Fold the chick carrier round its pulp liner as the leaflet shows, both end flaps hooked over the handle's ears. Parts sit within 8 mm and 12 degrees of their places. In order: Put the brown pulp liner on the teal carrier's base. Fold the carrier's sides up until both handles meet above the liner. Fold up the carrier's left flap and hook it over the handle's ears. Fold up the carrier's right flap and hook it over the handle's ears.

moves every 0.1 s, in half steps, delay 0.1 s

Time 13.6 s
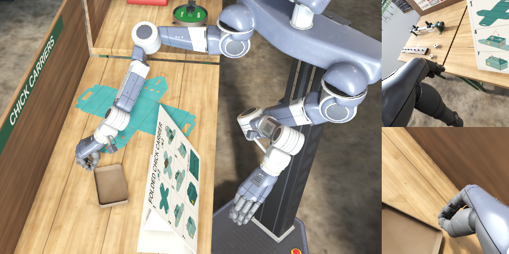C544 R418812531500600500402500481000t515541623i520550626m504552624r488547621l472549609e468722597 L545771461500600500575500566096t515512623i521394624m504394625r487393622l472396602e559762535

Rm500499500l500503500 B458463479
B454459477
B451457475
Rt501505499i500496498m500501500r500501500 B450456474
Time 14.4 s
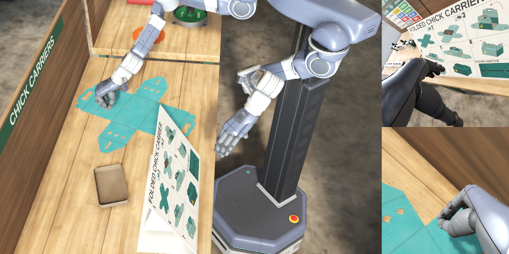C544 R424812613500600500400500496000t515538624i521548625m504553625r488550621l472553609e483722669 L539771525500600500584500554096t515512623i521394624m504394625r487393622l472396602e564762594

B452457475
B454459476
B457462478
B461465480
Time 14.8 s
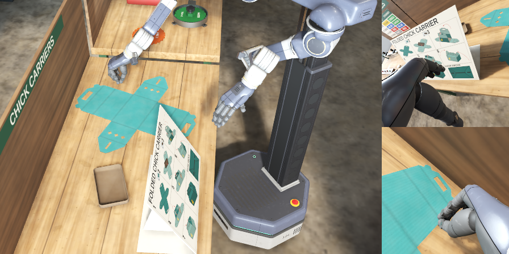C544 R432812654500600500400500504000t514538624i521548625m504552625r488550621l472553609e496722706 L540771557500600500588500547096t515512623i521394624m504394625r487393622l472396602e570762625

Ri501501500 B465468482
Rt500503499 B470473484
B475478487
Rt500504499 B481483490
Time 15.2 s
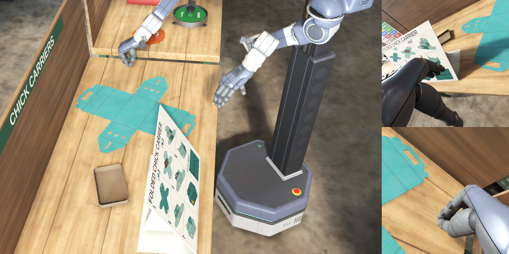C544 R440812683500600499400500509000t514538624i521548625m504552625r488550621l472553609e506722733 L542770580500600500590500543096t515512623i521394624m504394625r487393622l472396602e576762647

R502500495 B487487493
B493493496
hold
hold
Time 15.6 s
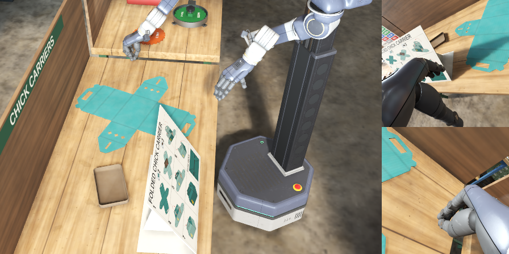C544 R442812692500600499401500511000t514538624i521548625m504552625r488550621l472553609e511722743 L543771588500600500591500541096t515512623i521394624m504394625r487393622l472396602e579762656

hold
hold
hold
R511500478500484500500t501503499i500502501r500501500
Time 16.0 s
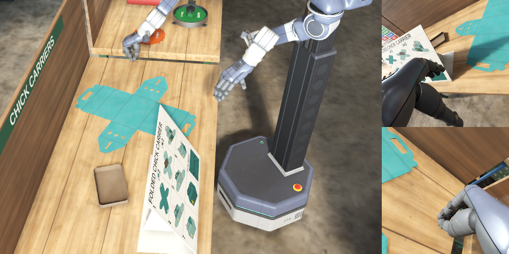C544 R442812691500600500401500511000t514538624i521548625m504552625r488550621l472553609e511722743 L543771587500600500591500541096t515512623i521394624m504394625r487393622l472396602e579762656

R515500457501470502500t500498499i500507501m500504500r499506501l499505501
R512500465501478502500t500488500i502518502m500514500r499515501l499511501
R506500489500492500500t500480501i502524501m500518500r500519501l500517500
Rt500482501i500521500r501514500l499518499
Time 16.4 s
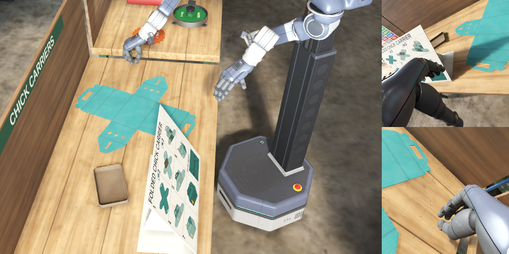C544 R444812685500600500400500496011t514533624i522558627m504560625r487560622l472560610e511722742 L543771587500600500591500541096t515512623i521394624m504394625r487393622l472396602e579762656

Ri499513498m500511500r501510499l501513499
Ri498505499r500507499l501508499
hold
Rt501500500
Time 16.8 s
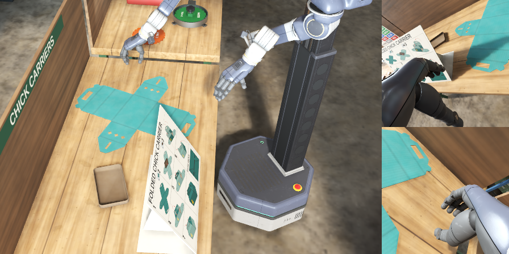C544 R444812686500600500400500496041t514518624i521575626m504574625r488574621l472576609e511722743 L543771587500600500591500541096t515512623i521394624m504394625r487393622l472396602e579762656

B501501500
B504503502
B510508506
B517515511
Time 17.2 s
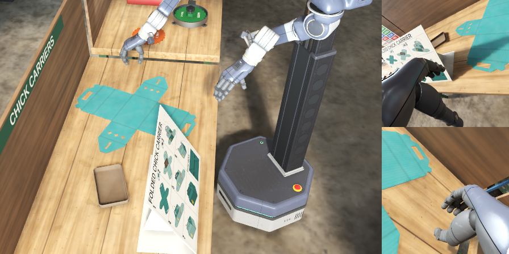C544 R444812684500600500400500496041t515519624i521575626m504575625r488575621l473577609e510722742 L543770586500600500591500541096t515512623i521394624m504394625r487393622l472396602e579762655

B524521515
B531526518
R502500495 B536531522
B541535525
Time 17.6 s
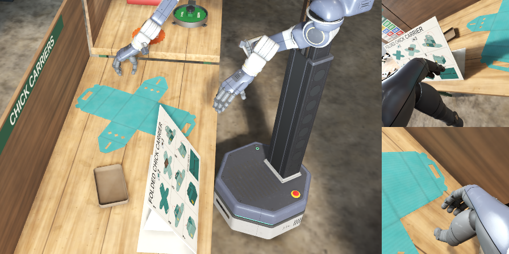C544 R437812661500600500400500491041t515519624i521575626m504575625r488575621l473577609e502722725 L541771568500600500589500546096t515512623i521394624m504394625r487393622l472396602e574762642

B544538527
B547541529
B549543530
B551544531
